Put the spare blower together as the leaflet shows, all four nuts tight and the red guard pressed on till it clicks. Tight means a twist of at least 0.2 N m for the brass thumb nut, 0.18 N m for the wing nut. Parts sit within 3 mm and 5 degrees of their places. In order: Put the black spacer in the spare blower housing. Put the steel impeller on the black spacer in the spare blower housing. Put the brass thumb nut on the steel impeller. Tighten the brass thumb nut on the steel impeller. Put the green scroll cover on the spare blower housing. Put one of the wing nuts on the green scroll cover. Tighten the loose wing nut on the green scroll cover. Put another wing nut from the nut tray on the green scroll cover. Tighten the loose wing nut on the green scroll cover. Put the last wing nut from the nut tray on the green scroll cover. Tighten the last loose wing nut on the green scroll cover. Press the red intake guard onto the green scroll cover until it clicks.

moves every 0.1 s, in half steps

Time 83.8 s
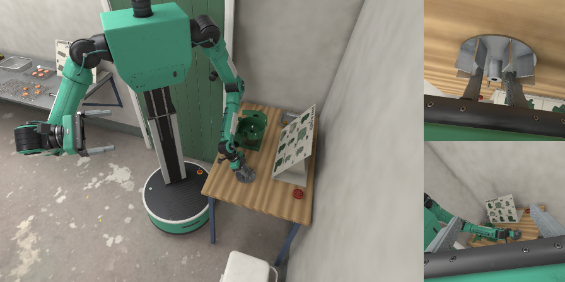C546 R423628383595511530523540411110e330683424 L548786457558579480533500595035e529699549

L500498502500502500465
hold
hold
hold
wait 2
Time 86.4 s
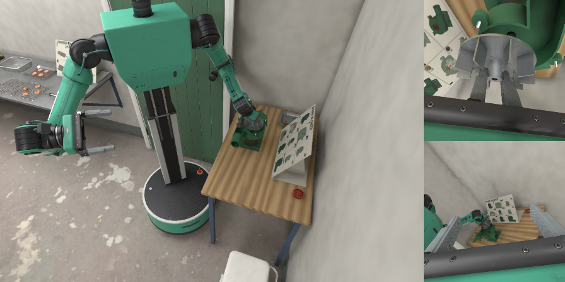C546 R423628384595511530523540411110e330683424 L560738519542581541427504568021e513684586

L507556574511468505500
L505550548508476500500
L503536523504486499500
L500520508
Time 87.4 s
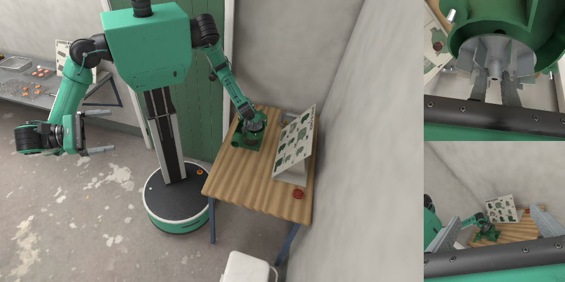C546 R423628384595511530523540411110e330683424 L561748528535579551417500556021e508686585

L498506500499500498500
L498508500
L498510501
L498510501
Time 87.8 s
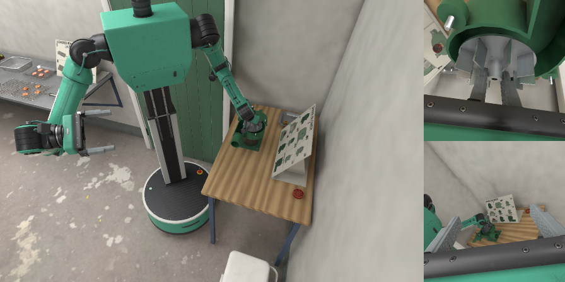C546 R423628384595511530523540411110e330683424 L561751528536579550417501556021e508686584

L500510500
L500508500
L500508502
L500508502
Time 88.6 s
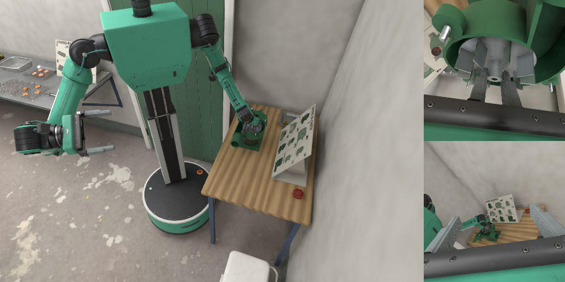C546 R423628383595511530523540411110e330683424 L561753528536579550417502556021e508687583

L501498502
hold
hold
hold
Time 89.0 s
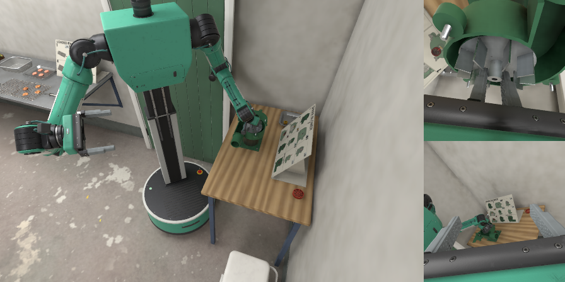C546 R423628384595511530523540411110e330683424 L561753528535579550417501556021e508687584

hold
L500500502
L500502502
L501504504
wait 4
L503502507
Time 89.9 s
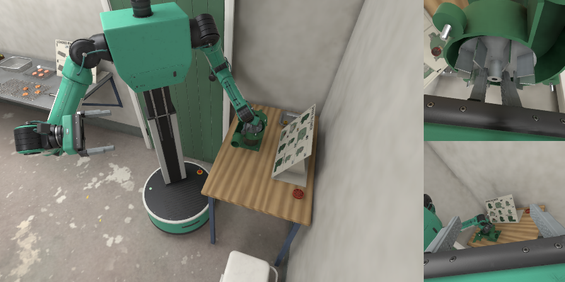C546 R423628383595511530523540411110e330683424 L561753528536579550417501556021e508687584

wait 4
L503504505
hold
L501504506
hold
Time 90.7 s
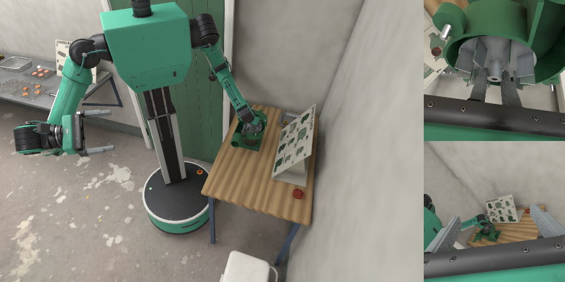C546 R423628383595511530523540411110e330683424 L561753528536579550417502556021e508687584

L500504508
hold
L502502509
hold
L504502507
L504502507502500500500
hold
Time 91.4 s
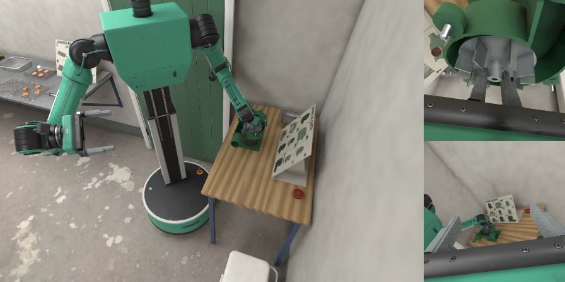C546 R423628383595511530523540411110e330683424 L561753528535579550417501556021e508687584

L505504505
L505504503
hold
L503506503
hold
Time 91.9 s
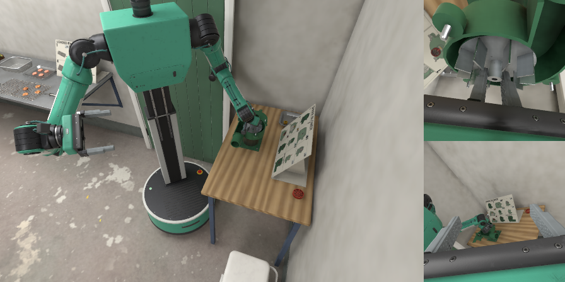C546 R423628383595511530523540411110e330683424 L561753528535579550417501556021e508687583

L501508502
hold
L500508502
L497508503
L497506503
L497506505
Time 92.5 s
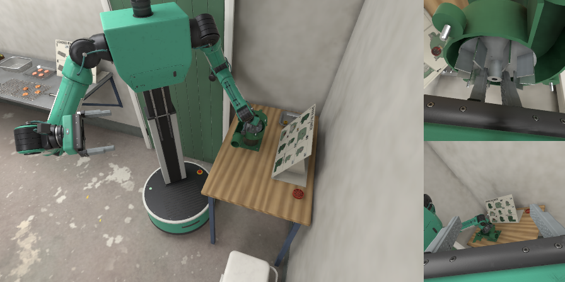C546 R423628383595511530523540411110e330683424 L561753528536578551417501556021e508687583

L499504506
L500502508
L502500509
L504500509500498500500
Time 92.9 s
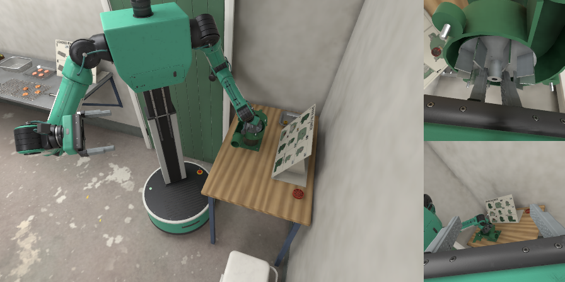C546 R423628383595511530523540411110e330683424 L561753528535579550417501556021e508687584

hold
hold
L504500509
L506500512
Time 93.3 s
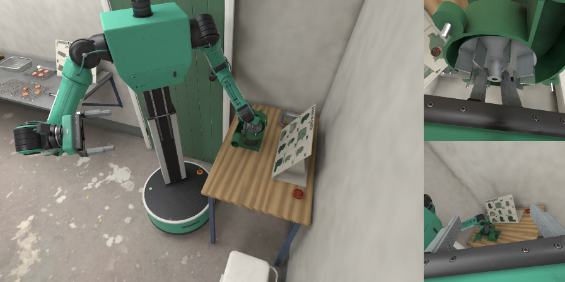C546 R423628383595511530523540411110e330683424 L561753528535580549417501556021e508686584

hold
hold
L503504507
hold
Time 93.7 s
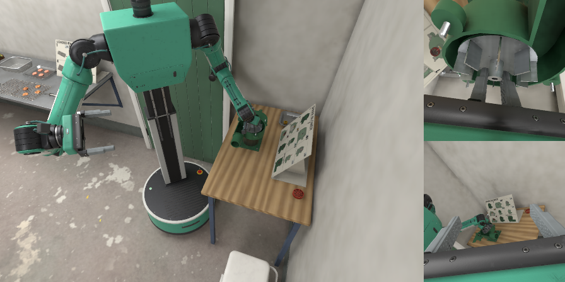C546 R423628383595511530523540411110e330683424 L561754528535580550417501556020e508686584

L503504507
hold
L504504507
L504504507500500500500
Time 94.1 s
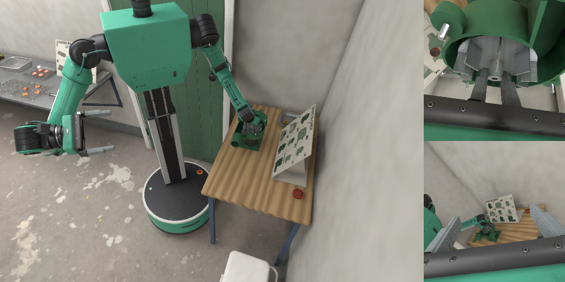C546 R423628383595511530523540411110e330683424 L561754528535580550417501556020e508687584

L504504509
L504504509500500500500
L503506507500500500500
L504506507500500500500
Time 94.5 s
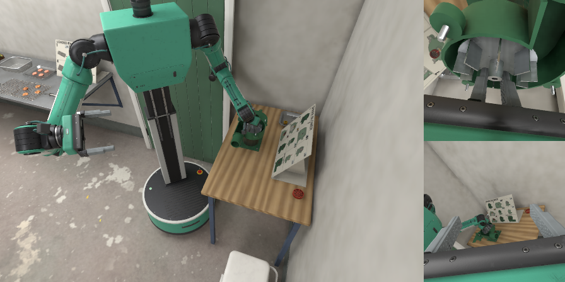C546 R423628383595511530523540411110e330683424 L561755528534580549417502556020e507686584

L504506509498500500500
hold
L503506507500500502500
hold
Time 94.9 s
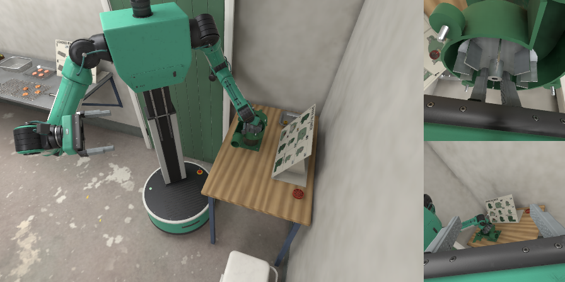C546 R423628383595511530523540411110e330683424 L561755528534581548417501556020e507686584

L501500502500500500500
hold
hold
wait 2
L500484502500500498500
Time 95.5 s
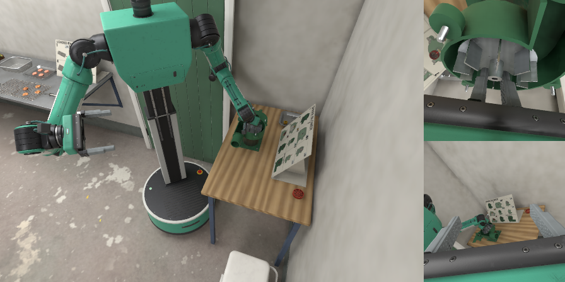C546 R423628383595511530523540411110e330683424 L561755528534581548417501556020e507686584

L500468502503500497500
L498462500505500497500
L498468500
L498482500502500499500
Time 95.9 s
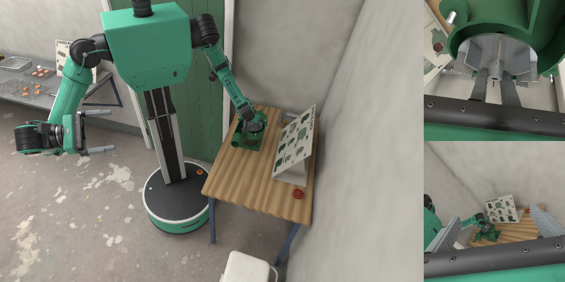C546 R423628384595511530523540411110e330683424 L561749528535579550417501556020e509686585

hold
hold
hold
L500500502502500500500
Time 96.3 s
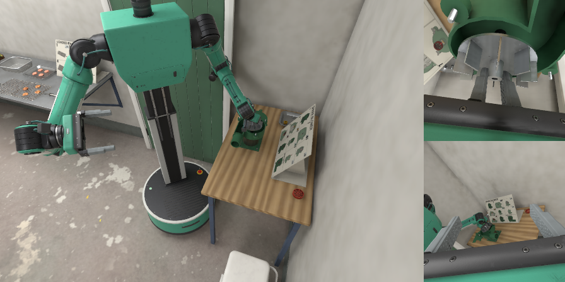C546 R423628384595511530523540411110e330683424 L561748528535579551417501556020e509686585

L501502502506500499500
L501506502507500497500
L500510502
L498510501
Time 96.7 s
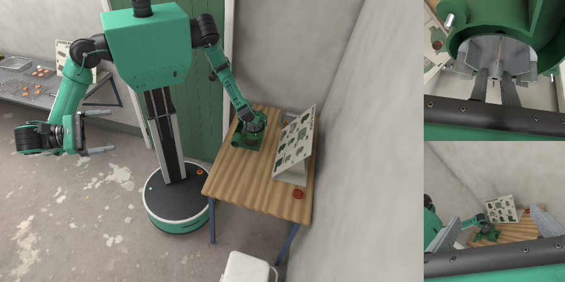C546 R423628383595511530523540411110e330683424 L561750528536576553417500556020e510687583

L500510502
L500510502
L500508500
L500508500
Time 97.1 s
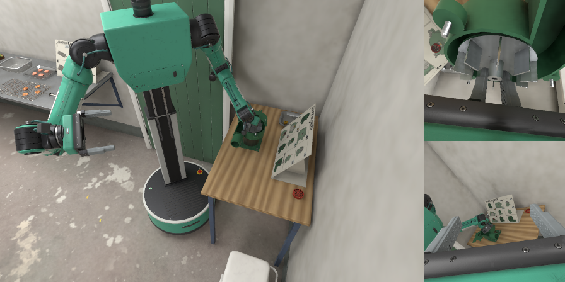C546 R423628384595511530523540411110e330683424 L561752528536576553417500556020e509687583

L500510502
L500510502
L500510502
L500498502
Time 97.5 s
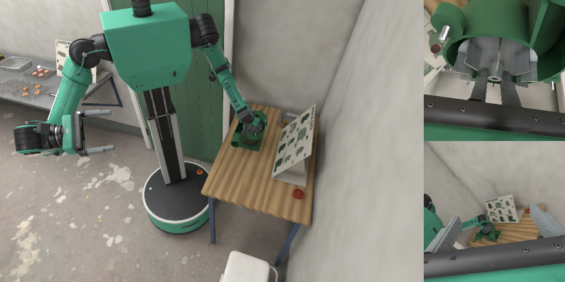C546 R422628384595511530523540411110e330683424 L561753528537576554417500556020e509687582

hold
hold
L500500502
hold
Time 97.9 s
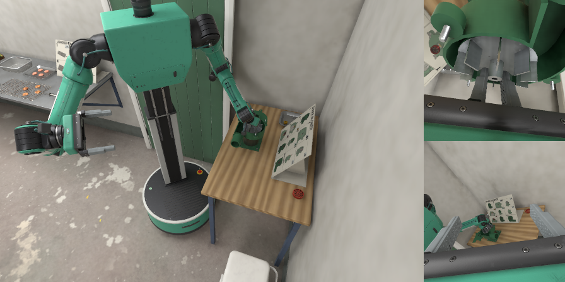C546 R423628384595511530523540411110e330683424 L561753528536576553417500556020e509687583

hold
hold
L500500502
L501502504
hold
L501504504
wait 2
L503504505
hold
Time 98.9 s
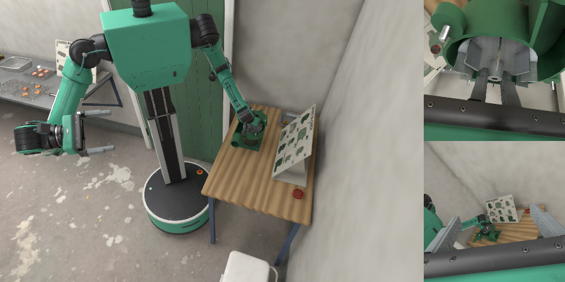C546 R423628383595511530523540411110e330683424 L561753528536577553417500556020e509687583

L501506504
L499506504
L499504506
L501504506
hold
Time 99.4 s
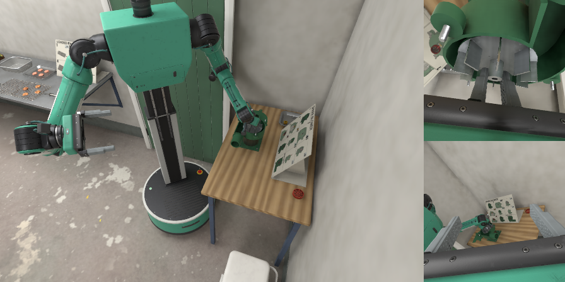C546 R423628383595511530523540411110e330683424 L561753528536577553417500556020e509687583

L501502506
L503502507
hold
L503504505
hold
L503506507
hold
L503504507
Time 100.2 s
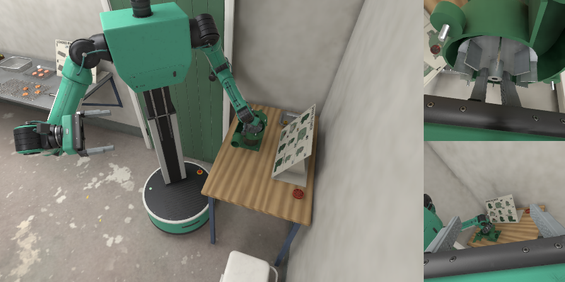C546 R423628383595511530523540411110e330683424 L561753528536577553417500556020e509687583

L503504505502500500500
L505504503
L506506501
L504506501
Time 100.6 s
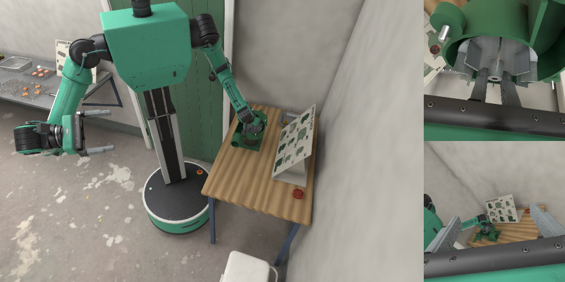C546 R422628384595511530523540411110e330683424 L561753528536576554417499556020e510687582

hold
L504508501
L502508499
L500508498498502500500
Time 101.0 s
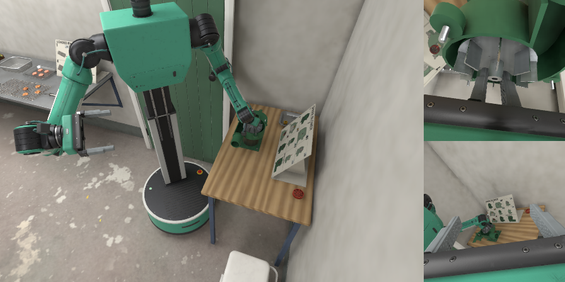C546 R423628383595511530523540411110e330683424 L561753528536576554417499556020e510688582

L500508502
L501504504498502501500
L500502508499502504500
L502500509
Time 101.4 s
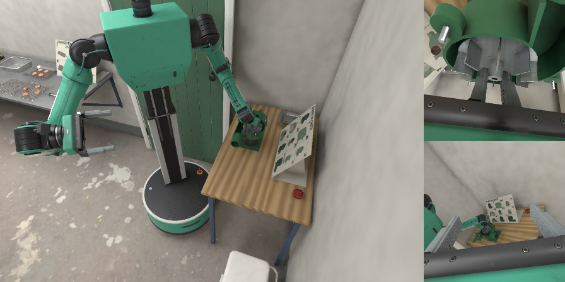C546 R423628383595511530523540411110e330683424 L561753528536577553418499557020e510687583

L502498511
L503500507
L501502504502500499500
L503504505
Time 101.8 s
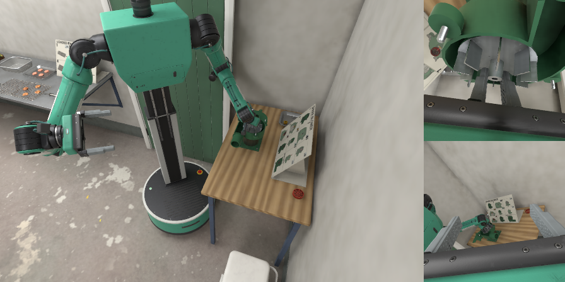C546 R423628383595511530523540411110e330683424 L561753528536577553418498557020e510687583

L503504507
hold
L503504507
L503504507500500500500
L503504507
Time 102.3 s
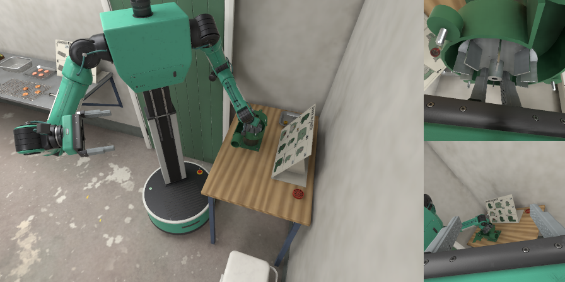C546 R423628383595511530523540411110e330683424 L561754528536577553418498558020e510687583

L503504507498500500500
L503506507498500501500
hold
L504500507
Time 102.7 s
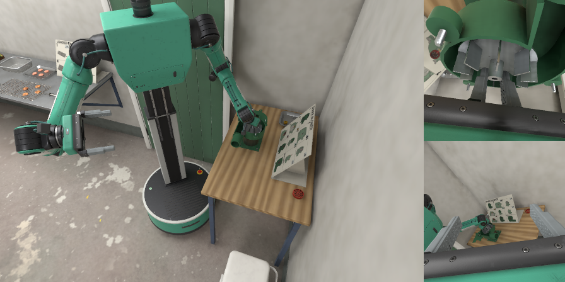C546 R423628383595511530523540411110e330683424 L561755528535579551418498558020e510686584

L504500507
L503502507
L500500502500500500500
hold
L501498502
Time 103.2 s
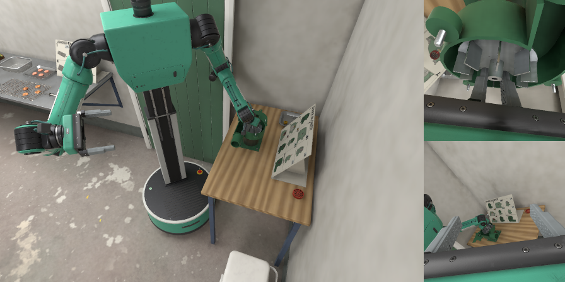C546 R423628384595511530523540411110e330683424 L561755528535579551419498558020e510686584

hold
hold
L500482502501498496500
L500468502503496495500
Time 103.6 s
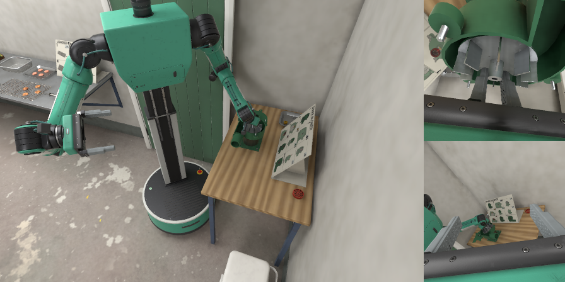C546 R423628383595511530523540411110e330683424 L561752528535578552418499557020e510686584

L500466502
L500470500503498497500
L498482501
hold
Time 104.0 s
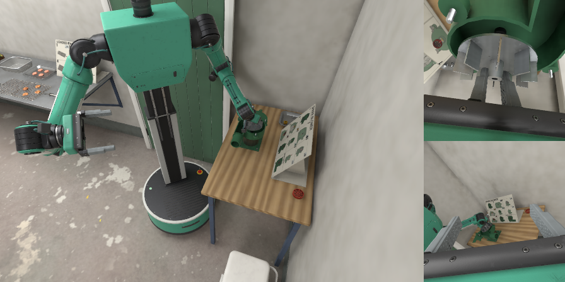C546 R423628384595511530523540411110e330683424 L561748528536576553417500556020e510686584

L500498502
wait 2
L500504502
L500508500502500499500
L500508500
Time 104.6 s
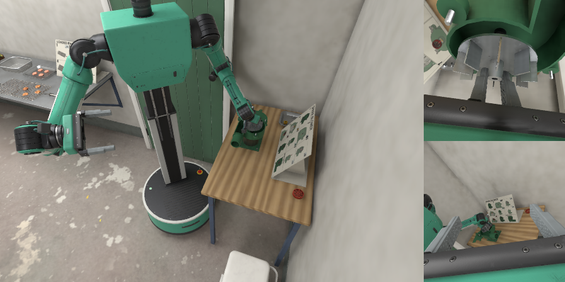C546 R423628384595511530523540411110e330683424 L561749528536576554417500556020e510686584

L498508500
L498510501
L500510502
L500510502
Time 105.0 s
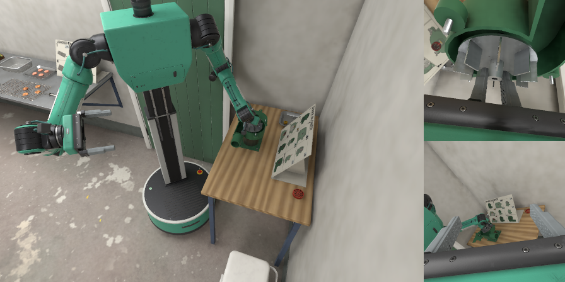C546 R423628384595511530523540411110e330683424 L561751528537575555417500556020e510687583

L500508502
L500508502
L500510502
L500510502
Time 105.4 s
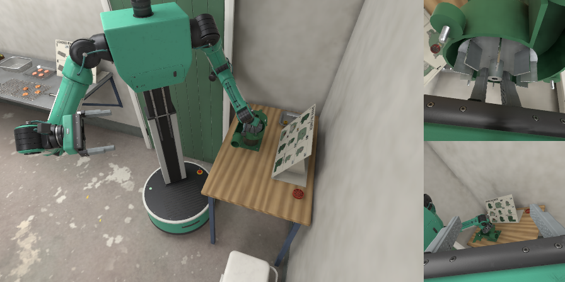C546 R423628384595511530523540411110e330683424 L561753528537575555417500556020e510687582

L500512502
L500498502
hold
hold
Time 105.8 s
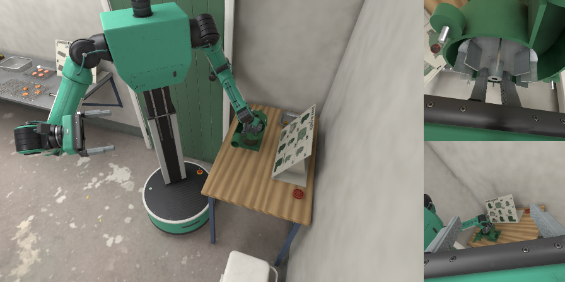C546 R423628383595511530523540411110e330683424 L561753528537576554417500556020e510687582

L500500502
hold
hold
hold
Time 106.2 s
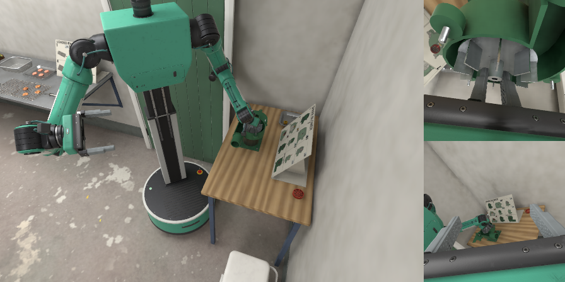C546 R423628384595511530523540411110e330683424 L561753528537575554417500556020e510687582

L499502504
L501502504
hold
L501504504
hold
L503504505
hold
L501506504
L499506504
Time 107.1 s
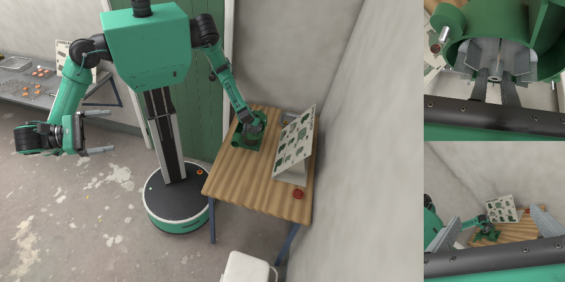C546 R423628383595511530523540411110e330683424 L561753528537575554417500556020e510687582

L499504506
L501504506
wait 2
L501502506
L503502507
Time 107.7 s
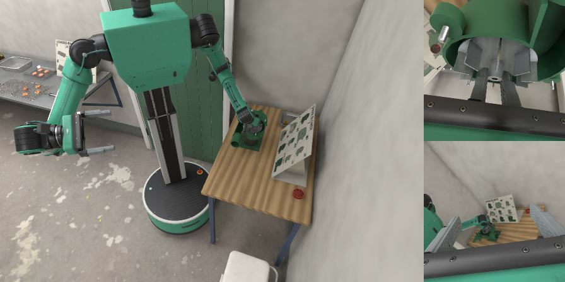C546 R423628383595511530523540411110e330683424 L561753528537576554417500556020e510687583

L505504503
L503504505
hold
L503506505500500500500
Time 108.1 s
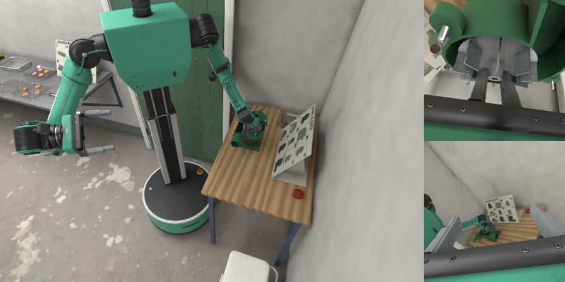C546 R423628383595511530523540411110e330683424 L561753528536576554417500556020e510687582

L503504507
hold
L503504505
L503506503
L504506501
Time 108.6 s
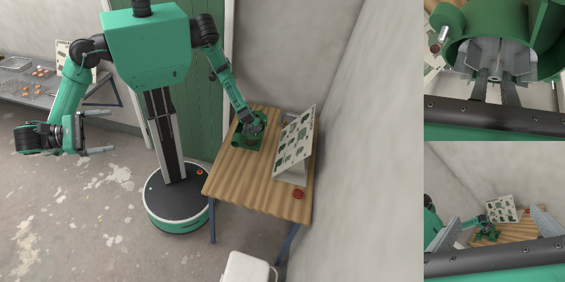C546 R423628384595511530523540411110e330683424 L561753528536576554417499556020e510687582

hold
L502508499
hold
L500510500
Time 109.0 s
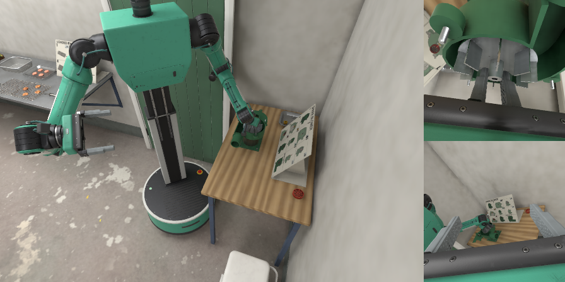C546 R423628384595511530523540411110e330683424 L561753528536575555417499556020e511688582

L500506502498502501500
L501504504
L502502509500502502500
L501498504
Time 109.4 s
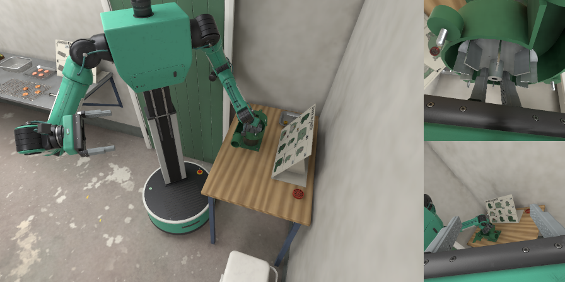C546 R423628383595511530523540411110e330683424 L561754528536576554418498557020e511687583

L501500502502502500500
L501502502
L501504504500500502500
L503504505
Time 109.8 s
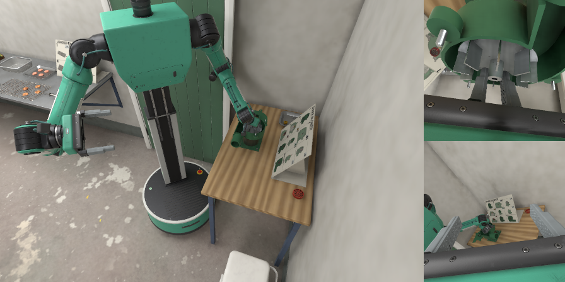C546 R423628383595511530523540411110e330683424 L561754528535576554418497557020e511687582

L503506505498500500500
L503506507498500500500
hold
hold
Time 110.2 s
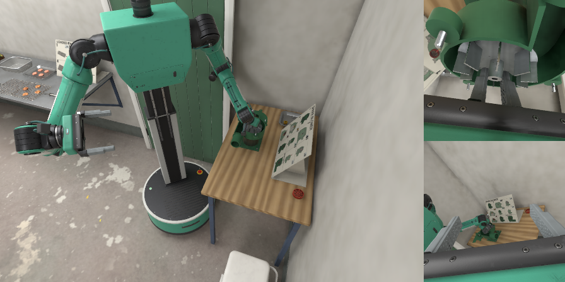C546 R423628383595511530523540411110e330683424 L561755528535577553418498557020e511687583

L503500507500500500500
L503502507500500502500
L503504507
L503504507500500500500
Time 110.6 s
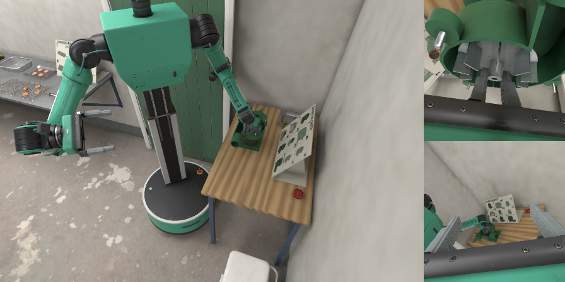C546 R423628383595511530523540411110e330683424 L561755528534578552418497557020e511687583

L503504507498500500500
L503504507
L503504507500500502500
L503504507
